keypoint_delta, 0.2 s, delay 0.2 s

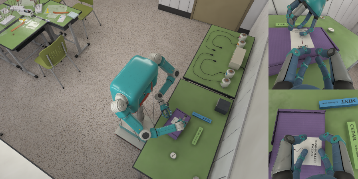R 387 1624 663, 34 82 47, 23 41 -88, 44, tips 0 -30 124, 29 0 123, 0 28 123, -30 0 123. L 267 1623 729, 41 41 -81, -33 -77 -55, 19, tips 0 17 123, 17 0 123, 0 -16 122, -17 0 123. Base. Camera 2501, -3 84 54, 100 4 0

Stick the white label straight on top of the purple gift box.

R500506498496495511501506487t500500500i500500500m500513503r494500502 L494554509495486493502493495t500500500i499500500m500499501r500500500 B500500500
